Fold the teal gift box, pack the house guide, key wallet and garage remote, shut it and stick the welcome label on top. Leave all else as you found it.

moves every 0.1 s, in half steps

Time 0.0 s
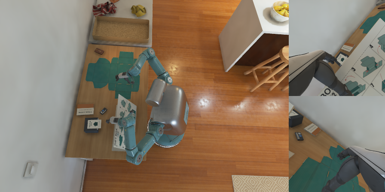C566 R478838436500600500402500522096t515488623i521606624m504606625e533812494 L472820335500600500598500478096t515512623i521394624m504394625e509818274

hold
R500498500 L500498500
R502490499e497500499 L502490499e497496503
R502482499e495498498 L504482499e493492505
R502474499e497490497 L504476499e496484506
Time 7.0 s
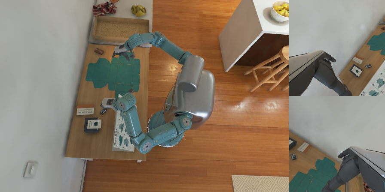C566 R478753436500600500402500521072t515488623i516606624m506544575e544744476 L472735335500600500598500479072t515512623i515394624m506456575e519741288

B503476510
B503467513
B504460516
B506454519
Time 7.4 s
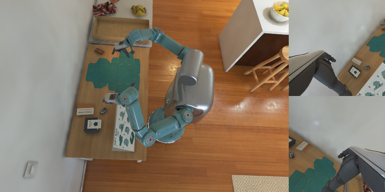C566 R478753445500600500402500518072t515488623i516606624m506544575e542744487 L475735344500600500598500483072t515512623i515394624m506456575e524741298

B507448522
B507443524
B508439526
B508435527
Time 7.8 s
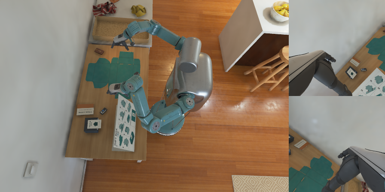C566 R475753460500600500401500510072t515488623i516606624m506544575e536744507 L480735359500600500599500490072t515512623i515394624m506456575e532741317

B509433528
B509432528
B509433528
B508434528
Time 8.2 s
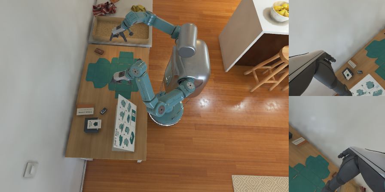C566 R470753479500600500400500502072t515488623i516606624m506544575e527744531 L484735379500600500600500499072t515512623i515394624m506456575e540741341

B508436527
B508439526
B508443524
B507449521
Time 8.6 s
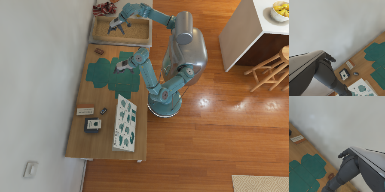C566 R464753495500600500400500493072t515488623i516606624m506544575e517744551 L487735397500600500600500507072t515512623i515394624m506456575e545741364

B505455519
B504461516
B503468513
B503477510
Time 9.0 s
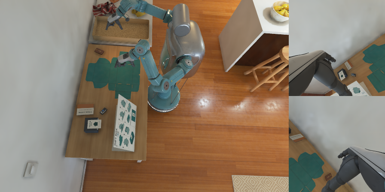C566 R460753506500600500401500488072t515488623i516606624m506544575e510744564 L487735408500600500599500512072t515512623i515394624m506456575e547741378

B502485507
hold
hold
hold
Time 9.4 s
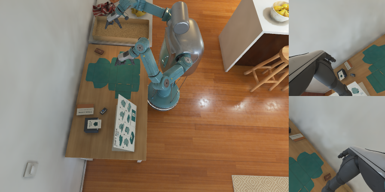C566 R459753508500600500401500487072t515488623i516606624m506544575e508744567 L487735410500600500599500513072t515512623i515394624m506456575e548741381

hold
hold
hold
hold
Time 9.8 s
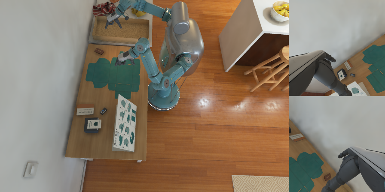C566 R459753507500600500401500487072t515488623i516606624m506544575e508744567 L487735410500600500599500513072t515512623i515394624m506456575e548741381

hold
R508528502500492500500t500504501i500496501 L496524514500508500500t500496501i500504501e508508490
R516558506500482500500t500510501i500491501 L490550530500518500500t500490501i500509501e518514480
R524592512500472500500t500511501i500488501 L484582548500526500500t500489501i500512501e514530478
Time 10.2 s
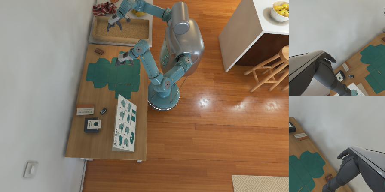C566 R461761508500600500402500478061t515495624i516598625m506544575e508749571 L486742414500600500600500504061t515505624i516402625m506456575e549742379

R532616514500464500500t500511500i500487496 L480604560500534500500t500489500i500513496e504548482
R536630514500460500500t500510495i500487489 L479616566500538500500t500490495i500513489
R536632514500458498500t500511489i500494493 L481616568502540500500t500489489i500506493
R536630514500458498500t500505493i500497494 L481616566502540500500t500495493i500503494
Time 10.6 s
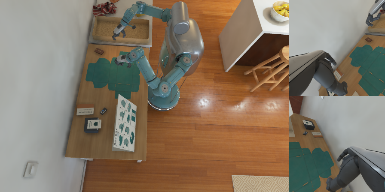C566 R469789511500600501413500450039t516510617i516584617m506544575e511767585 L482767429500600500597500477039t516490617i516416617m506456575e549754377

R536630514498460498500t499502494 L479616566502538500500t500498494
R528632508498466498500t500502499i500497499m500500499 L479616566500538500500t500498499i500503499m500500499
R520634502500474500500t499501498i500500499m500500499e532558528 L479616568500538500500t498499498i499500500m500500499
R508634492500482500500t500500499m500499500e524554510 L479618566502538500500t499500499m500501500
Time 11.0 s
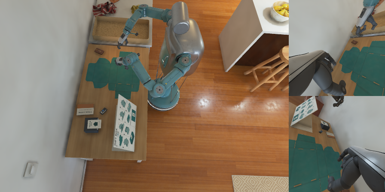C566 R475818512500600500427500432036t515511614i516582614m506544574e519782594 L477792443500600499587499450037t515489614i515418615m506456574e544767380

R500634484500488500500m500500501e518556494 L481618564502538500500i500499499m500500501
R494634480500492500500t500500499i499501500e514558482 L482620556500534502500t501500499
R494634480500494500500e514558476 L486622546500526502500
R494636480500494500500e514556472 L490628534502518500500
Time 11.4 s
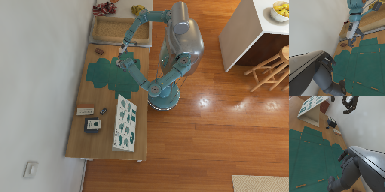C566 R474846508500600500431501427037t515511613i515583614m506544575e522794591 L474818454500600500573500432037t515489613i515417614m506456575e541780386

R494634480498494500500 L492632524502512500500
R494626482498494500500 L494634520500510502500
R496614486500496502500 L494632520500510502500
R498584492 L496634518500510500500
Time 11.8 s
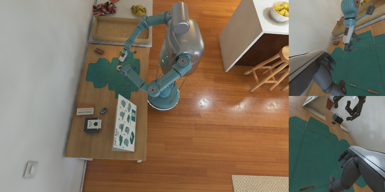C566 R473872505501600500435501424037t515511613i515583614m506544575e525805583 L473847459500600500567500426037t515489613i515417614m506456575e542793392

R498552498 L496632518500508500500
R498524500 L496624516500508502500
R498508500500500500500 L496612512500506502500
L498584506
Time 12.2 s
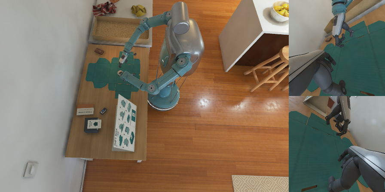C566 R472877505500600500434500424037t515511613i515583614m506544575e526808581 L472872462501600500563500423037t515489613i515417614m506456575e542804402

L498552502
L500524500
hold
hold
hold
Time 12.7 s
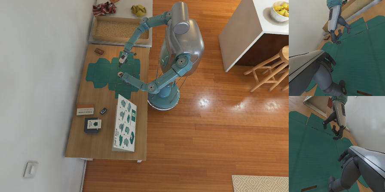C566 R472877505500600500434500424037t515511613i515583614m506544575e526808581 L472877462500600500563500423037t515489613i515417614m506456575e543807405

R500522498 L498522498
R500544496 L498544496
R500546498 L500546498
R502534500 L502534500
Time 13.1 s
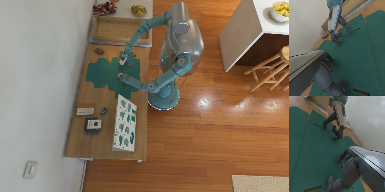C566 R472884504500600500434500424037t515511613i515583614m506544575e527811578 L472884462500600500563500423037t515489613i515417614m506456575e543810409

R512520500500498500500 L510518500
R524520500500494500500 L524518498500498500500e512504482
R540520498500490498500t502499501i501500501 L540518498500494498500t501501501i500500501
R556518496502488496500i501499501 L556518498500492496500t503502502
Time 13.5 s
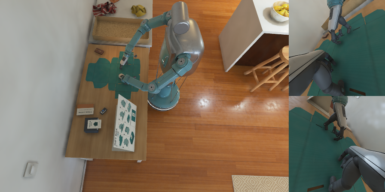C566 R475884503499600499437498422036t512513612i514584614m506544575e528811579 L474884462499600500565501424036t513487612i515416614m506456575e545809406

R562518497502488496500t505497502 L564518495500490496500t504503502
R560518500502488498500t505496502e514504520 L564518493498490496500t504504502i501502501
R550518500502490498500i502497501e510504516 L562518494498490496500t504505502i501503501
R540518502502492496500t506495502 L562518494498492496500t504506502
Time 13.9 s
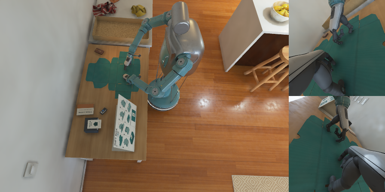C566 R485884502498600499444498417036t513513612i515584614m506544575e530812583 L485884462499600500570501429036t513486613i514415614m506456575e553812398

L552518496500494496500t505506502i502504501
R516516504t506494502 L540518496500494496500t505507502
R512498504i501498501 L526518496i501504500
R508480506t504500497i501496496 L518516496t505507502
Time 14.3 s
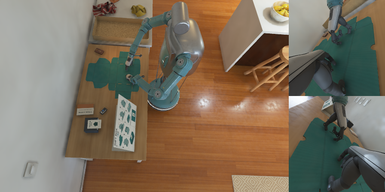C566 R488884503500600500446500416038t517510614i516582615m506544575e531811584 L492884461499600501573501432035t514487613i516417615m506456575e558814395

R486478514498500500500t500506494i500496493 L514498496t505508502
R464486524496500502500t498507494i500497494 L508480494t503501497i500503496
R444496542494500504500t498505496i500496497 L490478482502498502500t499494493i500503493
R428496555494500504500t499503499i500499500 L474486466502500504500
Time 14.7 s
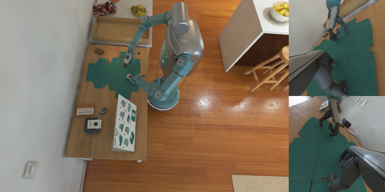C566 R482881508499600498446497416029t516516607i516577608m506544575e529808587 L493881459500600500573500432034t518488611i516422610m506456575e558813393

R424498561494500504500t500507498i501494498m500500498 L458496446504500504500t499494496i501503497
R424498561494500504500t500502500i500498500m500500499 L443496430506500506500t500496499i500501500
R432502557494500504500t500503499i500497499 L439496422506500506500t500493498i501506498m500500498
R442506552t500499500i499501501m500500501 L441498422506500506500t500499500i500502500m500500499
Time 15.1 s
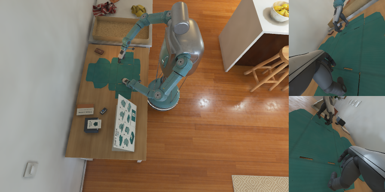C566 R466880520496600493446492416023t516521606i517573607m506544574e526802589 L482880446496600504573505432025t516481607i516425607m506456574e556807389

R460508540i500501501 L449502428504500506500t500497499i500503499
R476508528 L457506436t500501500i500499501m500500501
R488506514 L472508450
L482508466
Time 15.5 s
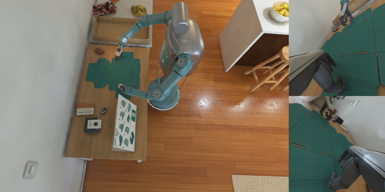C566 R459882527495600493446491416024t516520606i517574608m506544574e526804587 L472881432494600506573509432024t516480606i517426607m506456574e553806390

L492506484500500500500
hold
hold
hold
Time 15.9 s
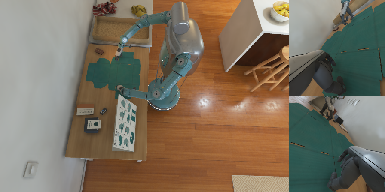C566 R460882527495600493446492416024t516520606i517574608m506544574e526804587 L471882430494600506573509432024t516480606i517426608m506456574e553806391

Le504508504
Le510520510
Le514526516
R500500500 Le514528518
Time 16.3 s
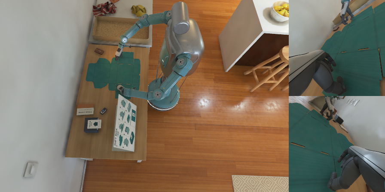C566 R460882527495600493446492416024t516520606i517574608m506544574e526804587 L471882430494600506573509432024t516480606i517426608m506456574e555810393

Le514530520
Le514530522
Le512528526
Le510526526
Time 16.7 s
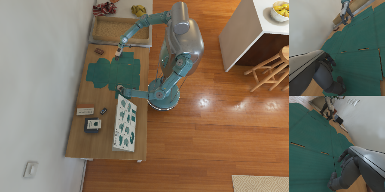C566 R459882527495600493446492416024t516520606i517574608m506544574e526804587 L471882430494600506573509432024t516480606i517426608m506456574e558816398

hold
hold
hold
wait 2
Re508510498
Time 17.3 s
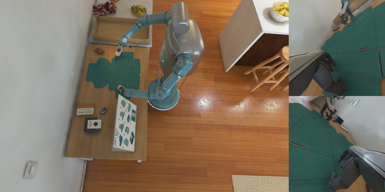C566 R459882527495600493446492416024t516520606i517574608m506544574e526804587 L472882430494600506573509432024t516480606i517426608m506456574e558818400

Re516524494
Re520530492
Re522532490
Re522532488
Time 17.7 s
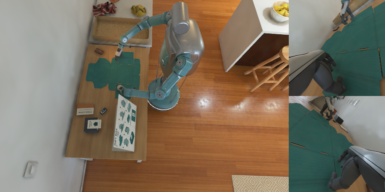C566 R460882527496600493446492416024t516520606i517574608m506544574e530809585 L471882430494600506573509432024t516480606i517426608m506456574e558818400

Re522530484
Re520530482
Re520530480
Re520530476
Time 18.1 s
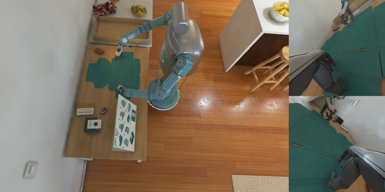C566 R460882527496600493446491416024t516520606i517574608m506544574e534816582 L471882430494600506573509432024t516480606i517426608m506456574e558818400

hold
Re508510490
hold
hold
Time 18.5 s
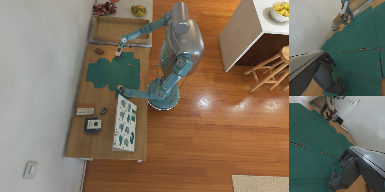C566 R460882527496600493446492416024t516520606i517574608m506544574e536819579 L471882430494600506573509432024t516480606i517426608m506456574e558818400

hold
R502498504500508500500t500496501i500504500 L498498498500494498500t499504501i499496500
R506496510502520498500t499490508i499509508 L496496496498488498500t499509508i499490508
R512494518504532494500t499487514i499514516 L492494492496480496500t499512514i498486516
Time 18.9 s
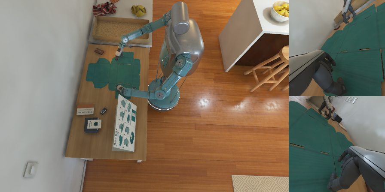C566 R460881528496600494440492420030t516516609i516579611m506544574e538819581 L471881430494600505576508435031t516484609i516421610m506456574e558818399

R518492524506542492500t499485515i499515515 L490492490496472492500t500515515i500485515
R520490528506550492500t500489510i500508508 L486488488496466490500t499512510i500492508
R520490528506552492500t501492504i500505502 L484488488494464490500t501508504i501495502
R518488528504554492500 L482488488494464490500
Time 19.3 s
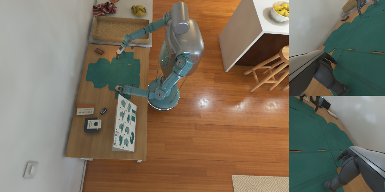C566 R464879534500600499417500445054t516500624i515594626m506544574e545822585 L468879427500600501589500455054t515501624i515406625m506456574e558817400

R518490528504552492500 L482490488494464490500t501502500i500498500
R510494526506546492500t499499500 L480494488496470492500t499501500
R500498522506538492500 L480500492498480496500
R492502512504524496500 L482504496498488498500
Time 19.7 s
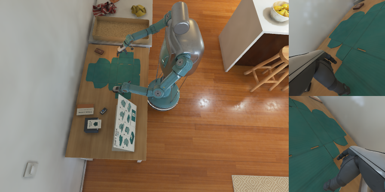C566 R467878539506600501403506476057t515498624i515595625m506544574e549825583 L465878425506600499597494475057t515502625i515404625m506456574e554817403

R488506506502512498500 L486506498
R492514502 L492512500
R498524500 L498522500
R500526500 L500524500
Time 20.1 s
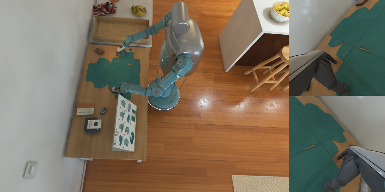C566 R465881540507600501402507482057t515498624i515596625m506544574e548826581 L463881425506600499597493477057t515502625i515404625m506456574e552816406

R500520500 L500520502
L500516500
Ri500502500
hold
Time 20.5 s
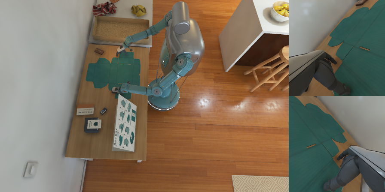C566 R465882540505600501402505481056t515498624i515595626m506544574e549826580 L462882425504600499597496477056t515502625i515406625m506456574e552817407

R502516502i501502500 Li501498500
L504512500i501497500
R508510506i501503499 L508508504
R514504508 L514502506i501497500
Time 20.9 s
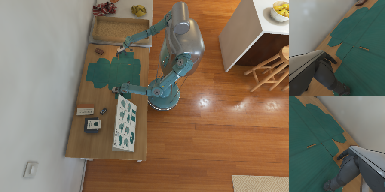C566 R466882540504600501402505481057t515498624i515597625m506544574e550826581 L463882425504600499597496477057t515502625i514404625m506456574e552817406

R514502506 L522500506500498494500
R514502502500498496500 L530500502
R516502498500494496500i500497501 L542500498498496498500i501502501
R520502496500492498500i500496501 L550502498500492498500
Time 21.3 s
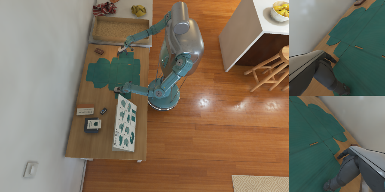C566 R468882541506600501402506480059t515498624i515600624m506544574e551827583 L469882426506600499598494479059t515502625i516401625m506456574e558819403

R526502494502492498500i500495501 L554502498500492498500i500503500
R530504496500492498500 L554502498500492498500i499504500
R530504496500490498500i500495501 L556502498500492498500i499504500
R530504494500490498500i501495501 L556502496500492498500
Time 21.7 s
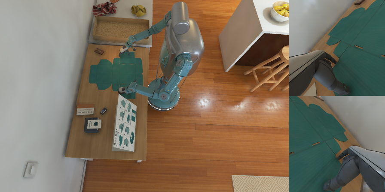C566 R474882540506600501404506474058t515497624i515598625m506544574e555827586 L480882425506600499599494485058t515502625i515403625m506456574e569823398

R528504494500490498500 L556504498500492498500
R526504496500492498500 L554504498500494500500i500503501
R520504496500494498500i501496501 L544504498500494498500
R512502496502494498500t500502500 L532500498t500498500i500502501
